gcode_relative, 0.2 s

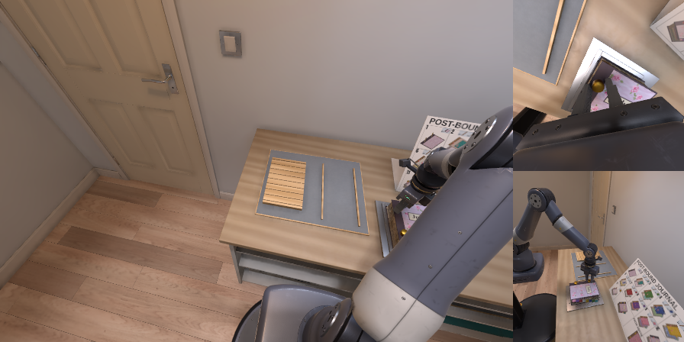R 493 -226 84, 0 -1 -100, 72 -69 0, 28. Base. Camera 16 170 731, 62 14 -77, 22 -97 0

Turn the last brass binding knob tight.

G91 G1 X-0.8 Y0.5 Z-0.3 A0.1 B-0.1 C24.1 S28.0
